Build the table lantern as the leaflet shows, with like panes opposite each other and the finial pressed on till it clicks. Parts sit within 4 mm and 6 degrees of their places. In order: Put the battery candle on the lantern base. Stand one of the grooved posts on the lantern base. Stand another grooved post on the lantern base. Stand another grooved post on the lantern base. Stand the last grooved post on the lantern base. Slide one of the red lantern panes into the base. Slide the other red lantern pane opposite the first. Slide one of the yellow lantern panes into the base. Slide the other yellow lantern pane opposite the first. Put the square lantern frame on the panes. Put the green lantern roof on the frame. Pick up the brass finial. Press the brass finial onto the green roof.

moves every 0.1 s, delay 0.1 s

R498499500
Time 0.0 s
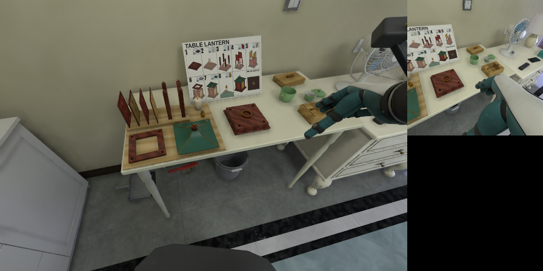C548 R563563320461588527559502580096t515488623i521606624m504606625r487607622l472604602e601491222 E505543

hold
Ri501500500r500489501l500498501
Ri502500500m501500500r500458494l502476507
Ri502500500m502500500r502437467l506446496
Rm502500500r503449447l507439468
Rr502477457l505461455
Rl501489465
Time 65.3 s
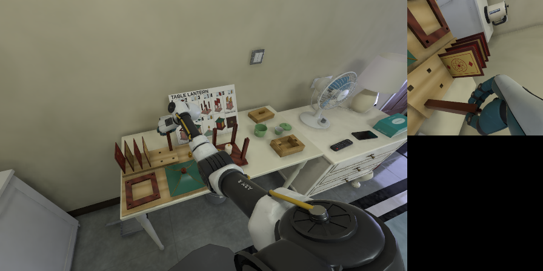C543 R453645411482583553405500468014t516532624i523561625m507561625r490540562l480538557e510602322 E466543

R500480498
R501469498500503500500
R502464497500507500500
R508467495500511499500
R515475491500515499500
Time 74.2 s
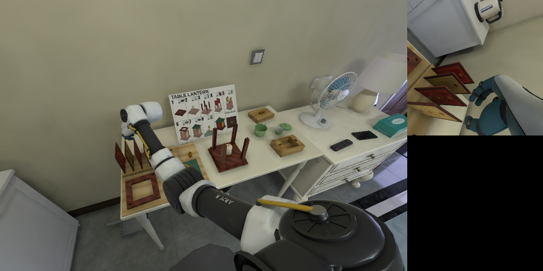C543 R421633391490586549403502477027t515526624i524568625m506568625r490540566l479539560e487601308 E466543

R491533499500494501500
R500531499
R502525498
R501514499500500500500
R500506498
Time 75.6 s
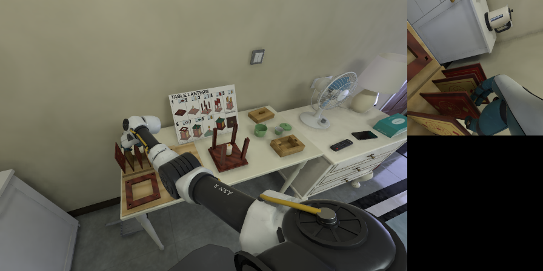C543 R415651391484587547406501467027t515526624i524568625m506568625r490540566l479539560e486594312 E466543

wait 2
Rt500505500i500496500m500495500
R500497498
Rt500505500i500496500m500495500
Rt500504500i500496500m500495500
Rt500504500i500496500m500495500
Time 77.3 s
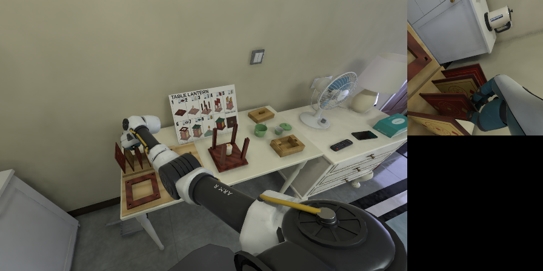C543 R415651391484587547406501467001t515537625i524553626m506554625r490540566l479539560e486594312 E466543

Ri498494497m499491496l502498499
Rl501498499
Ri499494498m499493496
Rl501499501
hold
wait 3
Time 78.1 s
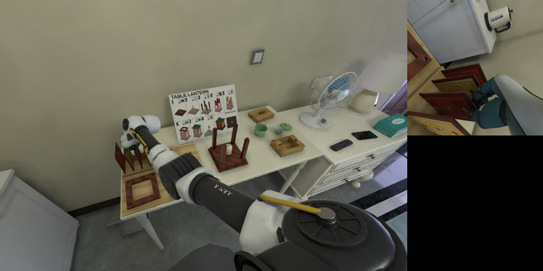C543 R415651391484587547406501467000t515540625i524554625m507554626r490540563l480536558e486594312 E466543

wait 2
R501489498
R501480498
R500468498500501500500
R499461498500503500500
R499451498500507500500
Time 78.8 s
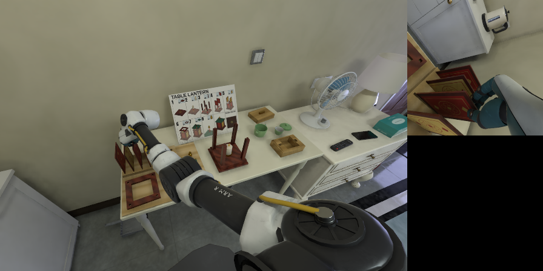C543 R415642390484587548405501467000t515540625i524554625m507554625r490540563l480536558e486596311 E466543

R499444499500511500500
R500441499500514500500
R502442499501516500500
R514449503501516500500
R527457507500516500500
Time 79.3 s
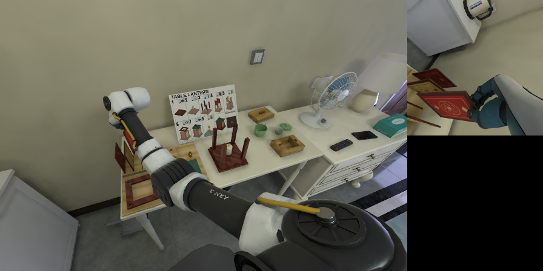C543 R416615391495586550401500489000t515540625i524554625m507554625r490540563l480536558e482594308 E466543

R541465512500517500500
R547471512500517500500
R551477510500517500500
R553480509500517500500
R553482507500517500500
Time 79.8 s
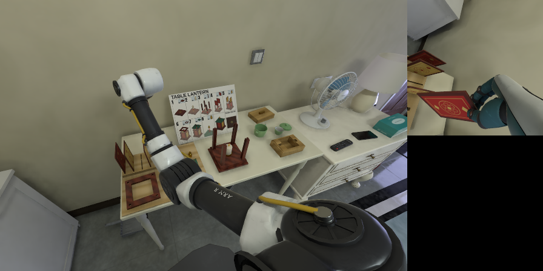C543 R438600397508586550402499518000t515540625i524554625m507554625r490540563l480536558e486597310 E466543

R554484505500517499500
R553486504500517500500
R554487503500517500500
R556488502500518500500
R555489500500517499500
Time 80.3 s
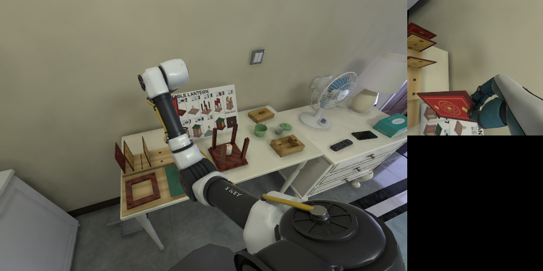C543 R467593400522586545411499546000t515540625i524554625m507554625r490540563l480536558e497602315 E466543

R556490498500517499500
R555491497500517500500
R556493495500517500500
R556494494500517500500
R555495492500517500500
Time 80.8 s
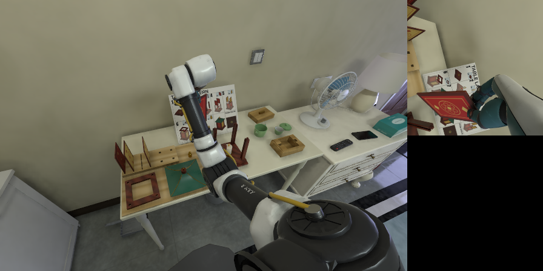C543 R496589399534587536429498571000t515540625i524554625m507554625r490540563l480536558e513607319 E466543

R556497491500517500500
R555499489500517500500
R555500487500517500500
R553504485500516500500
R548509485499513500500
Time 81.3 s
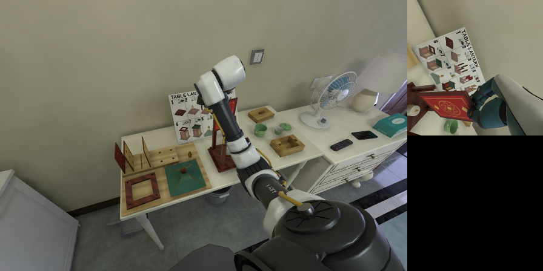C543 R525590394543587525453498588000t515540625i524554625m507554625r490540563l480536558e539609321 E466543

R535517487499509500500
R521523491500506499500
R508524495
R500519498500501500500
R498511500
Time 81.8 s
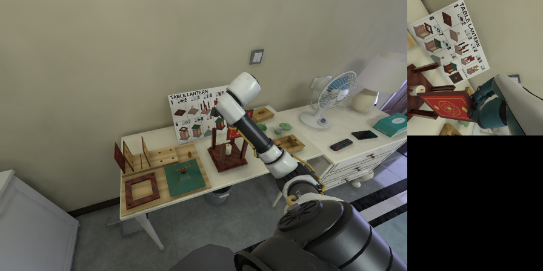C543 R538600390546587519465498593000t515540625i524554625m507554625r490540563l480536558e567607314 E466543

hold
hold
hold
hold
hold
R497499499
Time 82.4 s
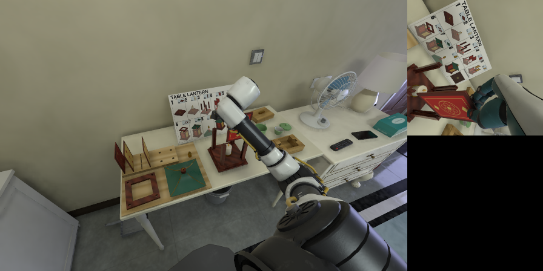C543 R538602390546587519465498594000t515540625i524554625m507554625r490540563l480536558e569607312 E466543

hold
hold
hold
R498500500500499500500
R498503500500498499500
R498506500
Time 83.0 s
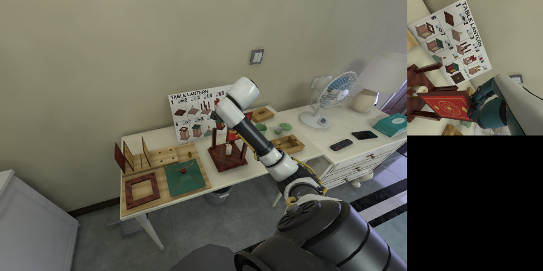C543 R538603390546587519464498593000t515540625i524554625m507554625r490540563l480536558e568608312 E466543

R499507499
R499507499
R499506499
R499507499
R499506499
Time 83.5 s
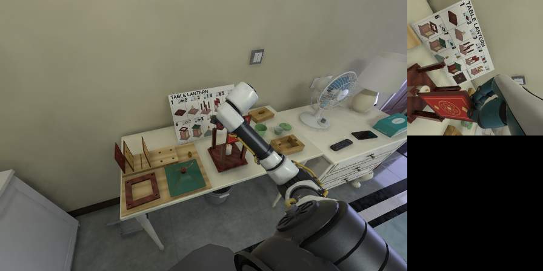C543 R538607390546586520463499593000t515540625i524554625m507554625r490540563l480536558e568609310 E466543

R498504499
hold
hold
hold
R499506499
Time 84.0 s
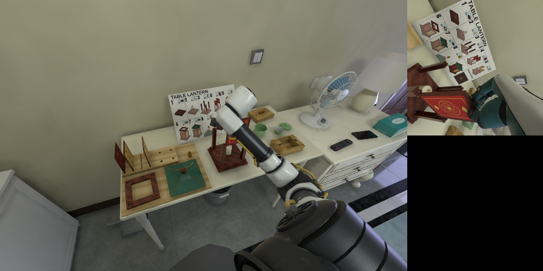C543 R537609390546586520463499593000t515540625i524554625m507554625r490540563l480536558e568610309 E466543

R499515499
R499524499
R499528499
R499531499
R499532499
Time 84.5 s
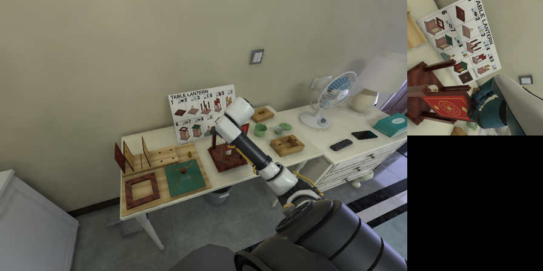C543 R537620390546587519463499593000t515540625i524554625m507554625r490540563l480536558e568614305 E466543

R499532499
R499532499
R499529499
R499526499
R499519499501500500500
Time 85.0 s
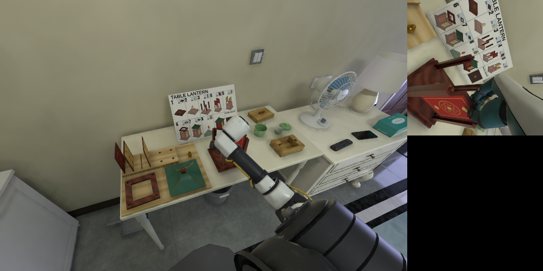C543 R537636390546587519463499593000t515540625i524554625m507554625r490540563l480536558e566620297 E466543

R499514499
R499510499
R499508499
R499504499
R499501500
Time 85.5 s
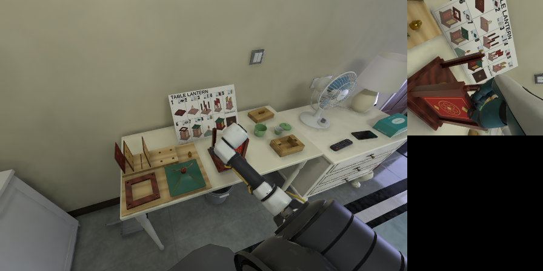C543 R537643390546586520463498593000t515540625i524554625m507554625r490540563l480536558e565623293 E466543

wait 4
Rt501512496i499495498m499495497l500499501
Rt500504499i500498499m500498499
R500498499t500499500i500501500m500501500l500501500
Rt500497500i500503500m500503500l500501499
Rt500495500i500505500m500505500
Rt500489499i500511500m500510500r500500502l500501501
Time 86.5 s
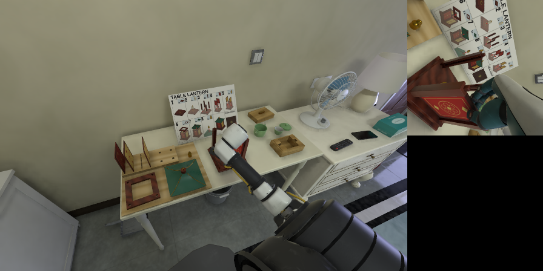C543 R538643390546586520463498593004t515537625i524556625m507556625r490540563l480537558e565623293 E466543

Rt500492499i500507500m500508500l500501500
Rt500495500r500500502
Rt500499500r500500502l500501500
hold
Rm500499500
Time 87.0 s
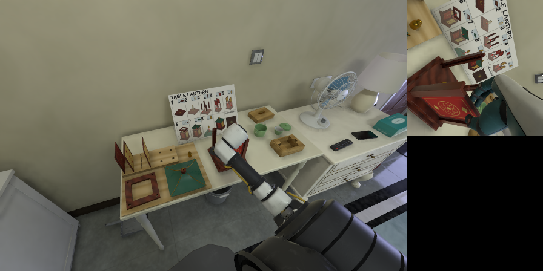C543 R538643390546586520463498593021t515529624i524564625m507565625r490540566l479538559e565623293 E466543

Rl500501501
R499497499
R499489499
R499479499
R497467499500497500500
R495460497499493500500
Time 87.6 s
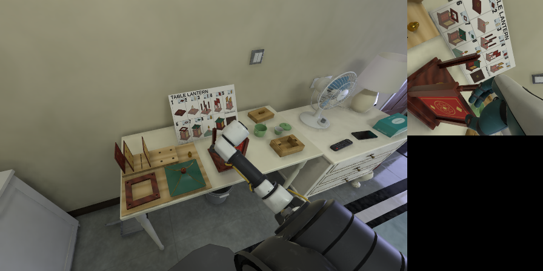C543 R538638390546586520463498593020t515529624i524564625m507564625r490540566l479539560e566622294 E466543

R487457493499489500500
R478462487499486500500
R468473482499485500500
R461483479499485500500
R460494479498486501500
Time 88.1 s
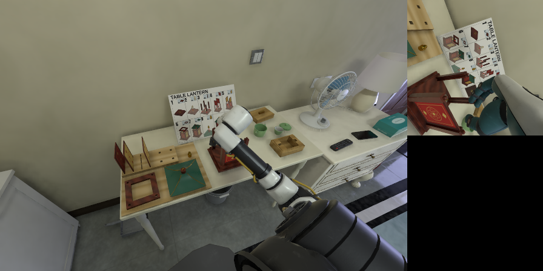C543 R527621385541587529444499583020t515529624i524564625m507564625r490540566l479539560e568617300 E466543

R463500482499487501500
R473504486499492500500
R481504490500496500500
R489502494500498500500
hold
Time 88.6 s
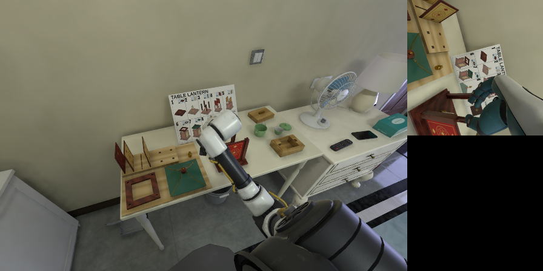C543 R513622378535587534431500573020t515529624i524564625m507564625r490540566l479539560e551627295 E466543

hold
hold
hold
B501501500
B507507500
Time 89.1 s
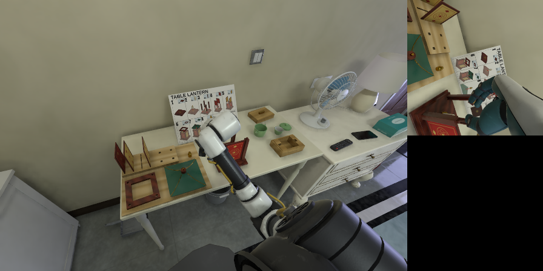C543 R513622377535587534431500572020t515529624i524564625m507564625r490540566l479539560e549627294 E466543

B517516500
B526524499
B529527499
B524522499
B512511500
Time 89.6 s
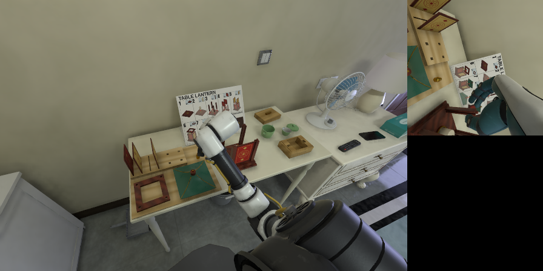C543 R512622377535587534431500572020t515529624i524564625m507564625r490540566l479539560e549628294 E466543

hold
hold
hold
hold
hold
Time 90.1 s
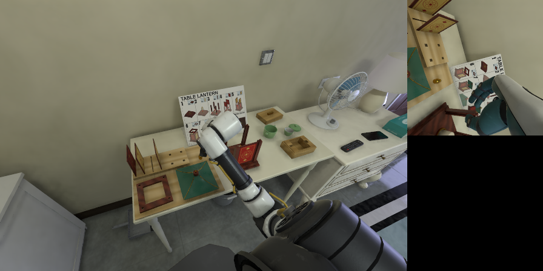C543 R513622378535587534431500572020t515529624i524564625m507564625r490540566l479539560e549627295 E465543

hold
hold
hold
hold
hold
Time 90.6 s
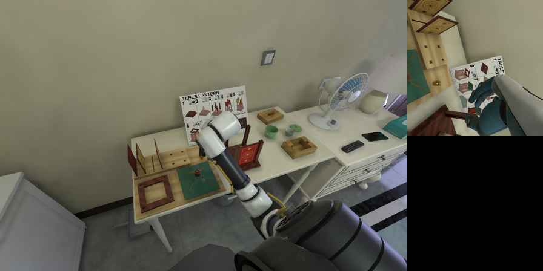C543 R513622378535587534431500572020t515529624i524564625m507564625r490540566l479539560e550627295 E466543

R487498500500499500500
R473497502500496500500
R458496505500492500500
R451496508499488500500
R447496511499484500500
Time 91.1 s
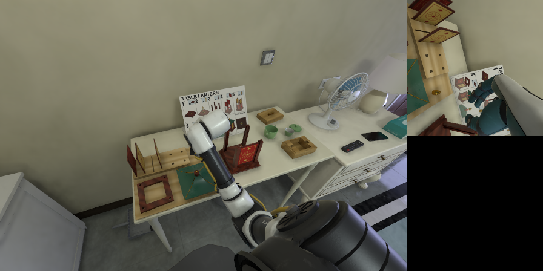C543 R501622379532588536426500567020t515529624i524564625m507564625r490540566l479539560e535629294 E466543

R445496513499482500500
R445496513499481500500
R444497512499481500500
R444498510499481501500
R442499508499481501500
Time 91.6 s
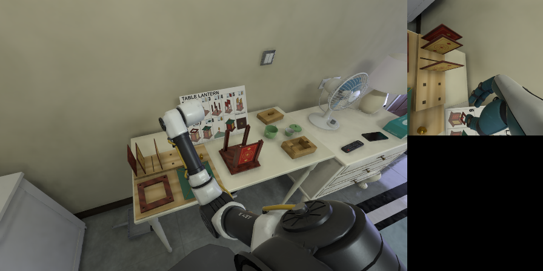C543 R473621386521588542408502540020t515529624i524564625m507564625r490540566l479539560e511623299 E466543

R443499506499482501500
R443500504499482501500
R443502500500481501500
R443505497500481501500
R444507493499481501500
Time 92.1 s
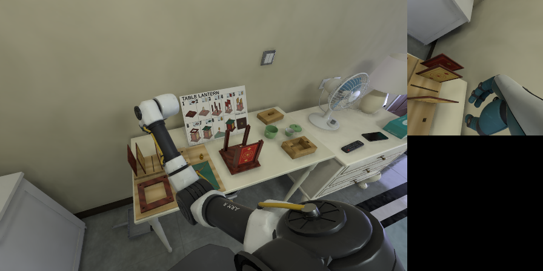C543 R443622389506589545400502508020t515529624i524564625m507564625r490540566l479539560e496612303 E466543

R445510490499481501500
R448515486499482501500
R452521483499482501500
R463529483499484501500
R474537485499487501500
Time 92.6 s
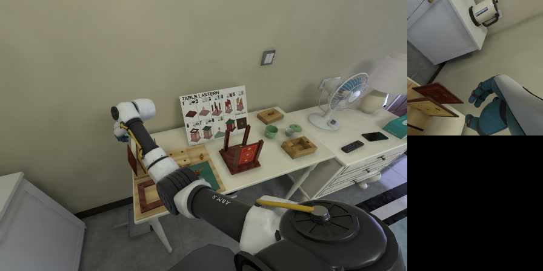C543 R416630383491590542403501476020t515529624i524564625m507564625r490540566l479539560e485601305 E466543

R488539491500492500500
R497537496
R501529499
R501521498500500501500
R500510498
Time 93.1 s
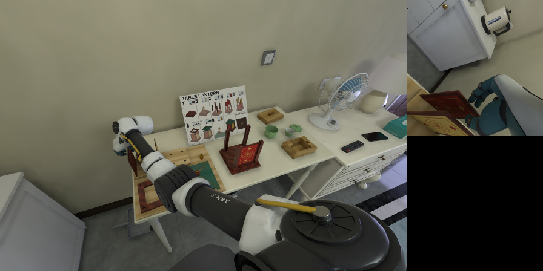C543 R411649380487591540406501467020t515529624i524564625m507564625r490540566l479539560e483599306 E466543

hold
R500499498500500500500
hold
R500498499
hold
hold
